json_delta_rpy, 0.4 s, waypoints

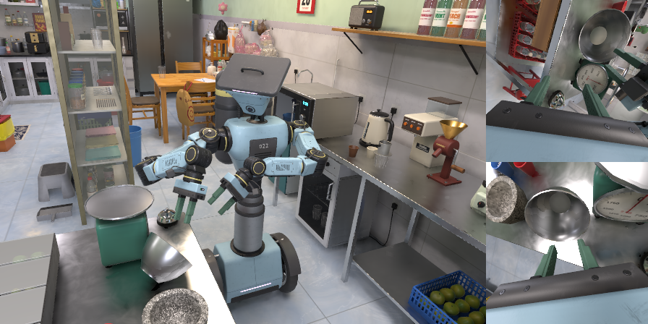R 474 -468 153, 36 -38 -85, -88 -45 -18, 40. L 391 -322 120, 16 -78 -61, 12 -59 80, 64. Camera 1405 -669 780, -84 37 -41, 38 92 4

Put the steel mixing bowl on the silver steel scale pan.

{"right": {"position": {"x": 82.5, "y": 9.7, "z": 0.2}, "rotation": {"roll": -14.1, "pitch": -4.9, "yaw": -11.2}, "grip": 0.45}, "left": {"position": {"x": -1.4, "y": 7.8, "z": 5.4}, "rotation": {"roll": 0.1, "pitch": 0.0, "yaw": -0.5}}}
